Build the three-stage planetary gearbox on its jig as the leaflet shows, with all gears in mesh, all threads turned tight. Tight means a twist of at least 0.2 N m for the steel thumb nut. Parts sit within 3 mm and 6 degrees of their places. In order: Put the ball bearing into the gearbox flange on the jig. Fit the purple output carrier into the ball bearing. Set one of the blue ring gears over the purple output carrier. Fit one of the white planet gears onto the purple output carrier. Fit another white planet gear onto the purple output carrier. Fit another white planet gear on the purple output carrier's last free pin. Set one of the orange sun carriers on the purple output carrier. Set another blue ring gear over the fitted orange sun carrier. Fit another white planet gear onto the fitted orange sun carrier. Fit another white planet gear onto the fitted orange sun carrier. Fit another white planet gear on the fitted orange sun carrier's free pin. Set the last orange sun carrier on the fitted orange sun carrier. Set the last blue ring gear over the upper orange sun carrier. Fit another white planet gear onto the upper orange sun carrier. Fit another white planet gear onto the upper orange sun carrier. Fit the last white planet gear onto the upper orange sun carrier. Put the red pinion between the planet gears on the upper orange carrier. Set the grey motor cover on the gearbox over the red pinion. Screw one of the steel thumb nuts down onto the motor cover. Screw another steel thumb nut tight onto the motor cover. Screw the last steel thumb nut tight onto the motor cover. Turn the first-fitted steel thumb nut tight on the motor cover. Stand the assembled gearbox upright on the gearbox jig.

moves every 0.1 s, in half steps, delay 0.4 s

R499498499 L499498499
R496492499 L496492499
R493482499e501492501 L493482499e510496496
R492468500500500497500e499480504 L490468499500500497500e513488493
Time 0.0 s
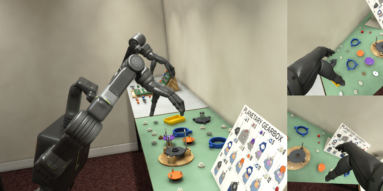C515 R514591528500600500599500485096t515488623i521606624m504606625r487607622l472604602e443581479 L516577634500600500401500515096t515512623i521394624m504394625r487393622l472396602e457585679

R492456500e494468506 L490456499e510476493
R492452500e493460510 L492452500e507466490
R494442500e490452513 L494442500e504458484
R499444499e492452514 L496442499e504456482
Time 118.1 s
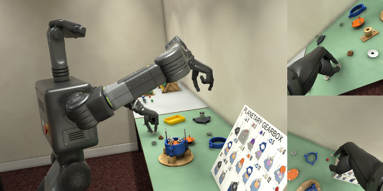C515 R559583572500600500599500489020t515522625i515571626m507544574r490540566l478539559e521541496 L498650640505600501401505485002t515467625i516445626m507456566r490460559l479460553e401589669

Ri506514497m502543518
Ri504507498m502527502
Rm502512499
hold
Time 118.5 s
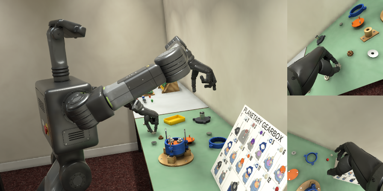C515 R559583572500600500599500489067t515499626i519596627m504566617r490540566l478539559e521541496 L498650640505600501401505485002t515467625i516445626m507455565r490459558l478459552e401589669

hold
L500480497
L500460494
L505442477500502500500t502490497i501509497r500499500
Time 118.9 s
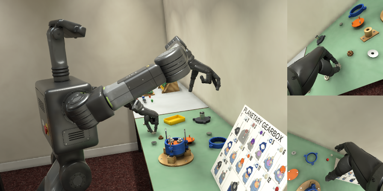C515 R559583572500600500599500489096t515488623i524605625m506604625r490540566l478539559e521541496 L498650640505600501401505485002t515467625i516445626m507455565r490459558l478458552e401589669

L510436452
L520434422501502501500e555484497
L525440402501502501500
L527446391
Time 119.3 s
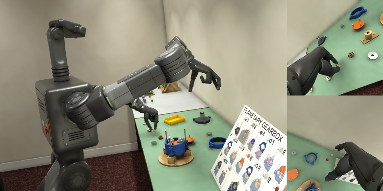C515 R559583572500600500599500489096t515488623i524606624m506606625r490540566l478539559e521541496 L498646640505600501401505485002t515467625i516445626m507455565r490459558l478458552e401587670

L527452388500502500500
L526454386501504499500
L526456386503504500500e605490457
L527456388e608482448
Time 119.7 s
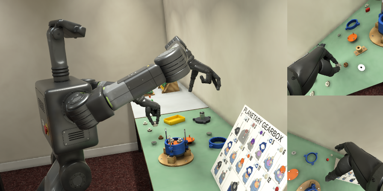C515 R559583572500600500599500489096t515488623i524606624m506606625r490540566l478539559e521541496 L502633623505600501401505487002t515467625i516445626m507455565r490458558l478458552e410585669

L529456386500504500500e606480438
L527460385500504500500e600482430
L527462385e595480425
L527472385500502500500
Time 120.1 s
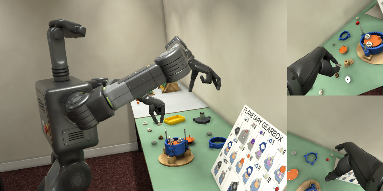C515 R559583572500600500599500489096t515488623i524606624m506606625r490540566l478539559e521541496 L508624601505600502401505489002t515467625i516445626m507455565r490458558l478458552e430585662

L526488386
L525516396500502500500
L520542416501502499500
L510556449
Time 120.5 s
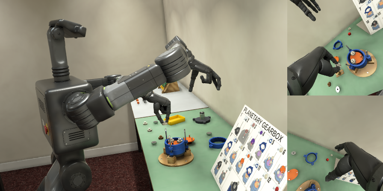C515 R559583572500600500599500489096t515488623i524606624m506606625r490540566l478539559e521541496 L514616578505600502401505491002t515467625i516445626m507455565r490458558l478458552e451580648

L502554477
L498538496e498516496
L497518500
hold
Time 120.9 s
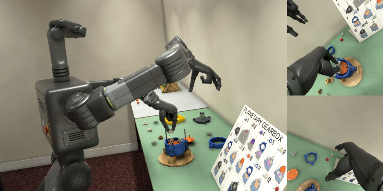C515 R559583571500600500599500489096t515488623i524606624m506606625r490540566l478539559e521541496 L518621558504600503400505492002t515467625i516445626m507455565r490458558l478458552e464582631

hold
hold
hold
hold
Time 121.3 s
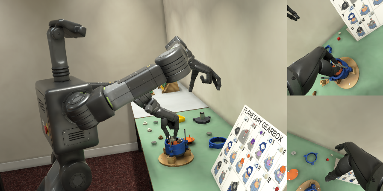C515 R559583572500600500599500489096t515488623i524606624m506606625r490540566l478539559e521541496 L519628557505600502400505492002t515467625i516445626m507455565r490458558l478458552e465586628

hold
L496498504
hold
hold
L496498502
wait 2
